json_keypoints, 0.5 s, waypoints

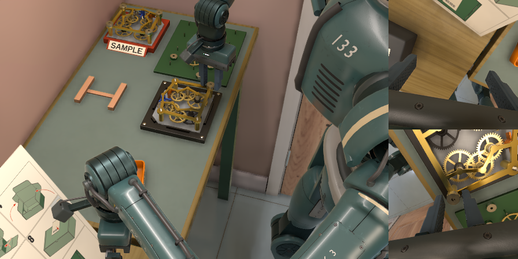R 303 -308 65, -3 1 -100, 88 -47 -3, 29. L 456 205 137, 0 0 -100, 0 -100 0, 110. Base. Camera 331 665 940, 1 -68 -73, -100 -3 1
{"right": {"points": [306.2, -309.4, 185.2, 281.4, -296.9, 66.0, 324.2, -319.8, 64.6]}, "left": {"points": [456.2, 204.5, 256.9, 456.2, 139.5, 136.9, 456.2, 269.5, 136.9]}, "base": [0.0, 0.0, 0.000]}

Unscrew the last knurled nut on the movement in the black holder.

{"right": {"points": [305.4, -309.1, 185.2, 304.5, -283.6, 65.4, 301.3, -332.1, 65.0]}, "left": {"points": [456.2, 204.5, 257.0, 456.2, 139.5, 137.0, 456.3, 269.5, 137.0]}, "base": [-0.2, -0.1, 0.000]}
